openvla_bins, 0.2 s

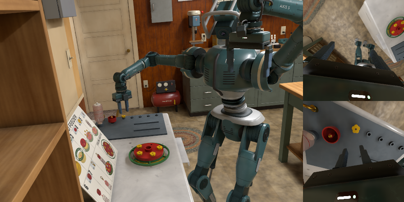R -170 59 1563, 8 94 33, 79 -26 55, 36. L 307 -97 815, 8 94 34, -67 -20 72, 110. Base. Camera 653, -8 -94 -34

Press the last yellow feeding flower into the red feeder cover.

121 129 156 129 123 127 84 128 128 128 128 128 128 255 128 128 128
